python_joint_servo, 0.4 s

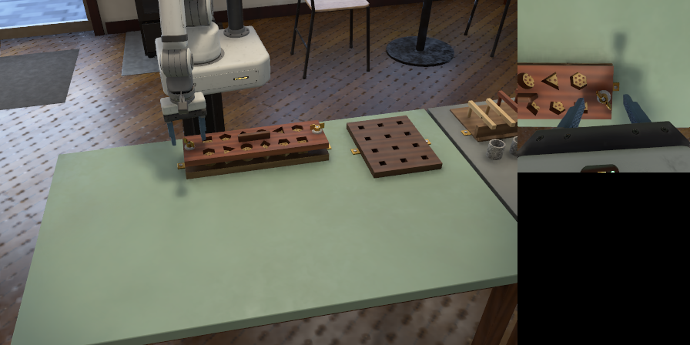R joints 13 28 134 0 18 -15, 423 -84 875, 0 0 -100, 3 -100 0, 70. Torso joints 531. Base. Camera 1583 -120 1642, -77 15 -62, 22 97 -4
arm.servo_j([0.226, 0.486, 2.335, -0.005, 0.321, -0.256])
arm.gripper.move(0.070)
torso.move(0.531)
base.move(0.000, 0.000, 0.000)

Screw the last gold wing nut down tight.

arm.servo_j([0.226, 0.314, 2.317, -0.003, 0.511, -0.258])
